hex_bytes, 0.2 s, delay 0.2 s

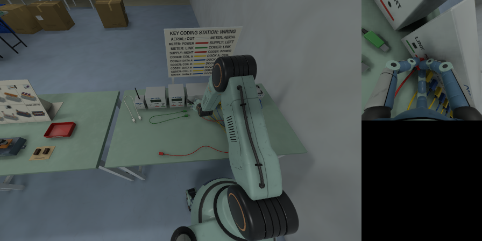R 116 715 633, -11 64 76, 82 -37 43, 4, tips 0 -13 146, 1 1 139, -13 8 145. Base. Head -11 56. Camera 767, 0 83 55, 100 0 0

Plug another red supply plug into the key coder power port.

7F57FA7E37FC7E97F0EFC80676284285082982875987B85D800800800800800
